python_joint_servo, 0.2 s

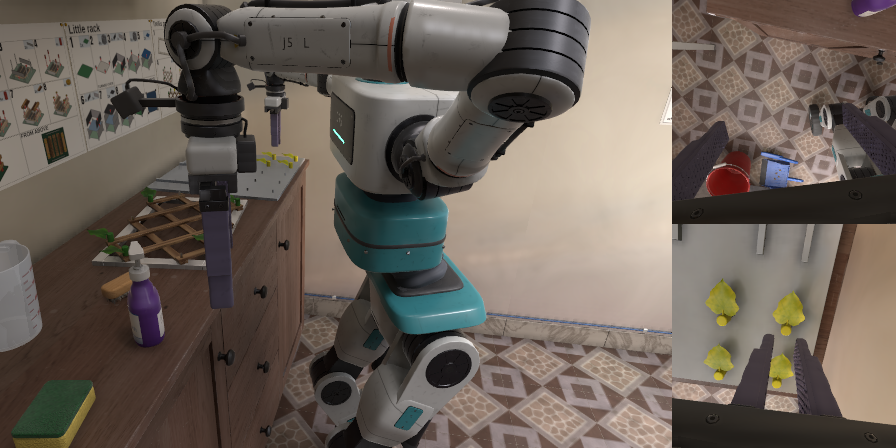R joints 59 93 -61 35 -88 90 -39, 201 -815 76, 0 0 -100, -32 -95 0, 23. L joints -11 124 26 112 125 -88 33, 364 346 238, 0 0 -100, 0 -100 0, 128. Torso joints 339. Base. Camera 339 860 529, -20 -89 -42, -98 20 4
right.servo_j([1.034, 1.626, -1.061, 0.619, -1.532, 1.576, -0.678])
right.gripper.move(0.023)
left.servo_j([-0.194, 2.159, 0.451, 1.958, 2.181, -1.534, 0.571])
left.gripper.move(0.128)
torso.move(0.339)
base.move(0.000, 0.000, 0.000)

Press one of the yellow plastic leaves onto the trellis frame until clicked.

right.servo_j([1.019, 1.623, -1.083, 0.611, -1.502, 1.554, -0.684])
